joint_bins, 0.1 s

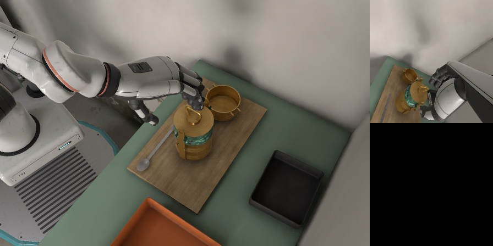R joints -20 -3 97 26 69 -97, 516 331 246, 20 20 -96, 14 96 23, 74, tips 22 17 177, 30 112 178, 6 114 178, -17 113 173, -39 115 155. Torso joints 309. Base. Camera 902 65 908, -42 33 -84, 65 76 -3

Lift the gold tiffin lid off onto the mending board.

126 131 124 126 132 116 122 128 127 128 128 127 128 128 127 128 128 127 128 128 128 128 128 128 128 128
